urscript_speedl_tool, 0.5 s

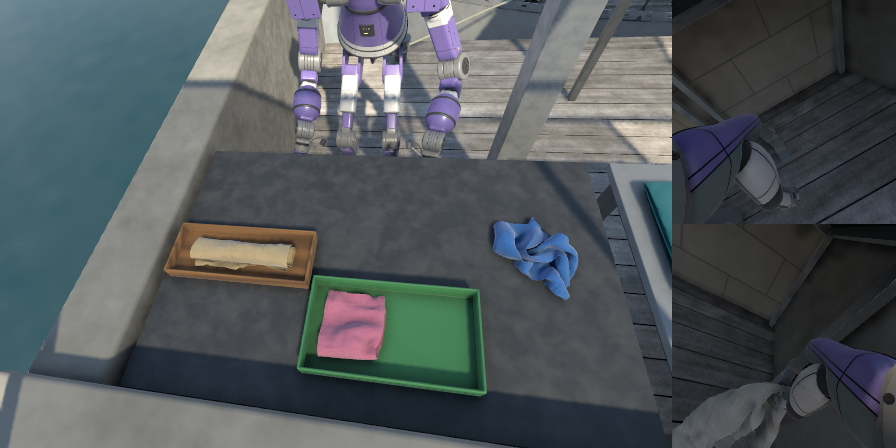R -270 1186 966, -2 100 -3, -46 -4 -88, 0, tips 17 44 122, 21 57 125, 5 55 125, -13 51 121. L 196 1150 834, -12 99 11, 15 -9 98, 39, tips 15 -20 124, 21 -74 125, 4 -74 125, -13 -74 122. Base. Camera 1647, -9 85 52, 99 11 0

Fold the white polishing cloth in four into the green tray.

speedl(in_tool([0.000, 0.001, -0.024, 0.00, 0.00, 0.00]), a=5) # right
rq_move(255) # right
set_thumb([0.000, 0.000, 0.000]) # right
set_index([0.000, 0.000, 0.000]) # right
set_middle([0.000, 0.000, 0.000]) # right
set_ring([0.000, 0.000, 0.000]) # right
speedl(in_tool([0.003, 0.002, -0.023, 0.00, 0.00, 0.00]), a=5) # left
rq_move(150) # left
set_thumb([0.000, 0.000, 0.000]) # left
set_index([0.000, 0.000, 0.000]) # left
set_middle([0.000, 0.000, 0.000]) # left
set_ring([0.000, 0.000, 0.000]) # left
set_base([0.000, 0.000, 0.000])
